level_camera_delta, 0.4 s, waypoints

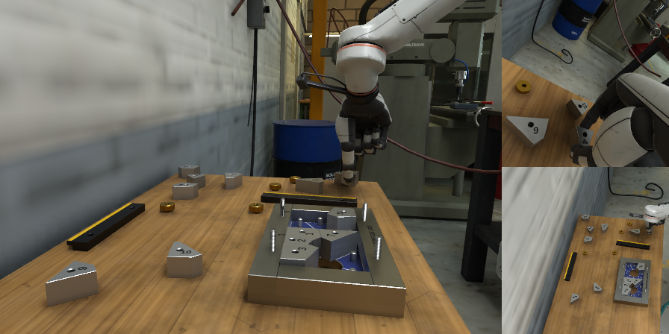R 231 189 877, 0 100 3, 35 -3 94, 13, tips 21 43 177, 22 92 177, 9 64 89, -14 60 80, -31 60 72. Base. Camera 243, 0 20 98, 100 -1 0

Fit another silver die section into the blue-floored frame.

R488447462500469500487t501515496i502484496m500500500r500500500l501499501
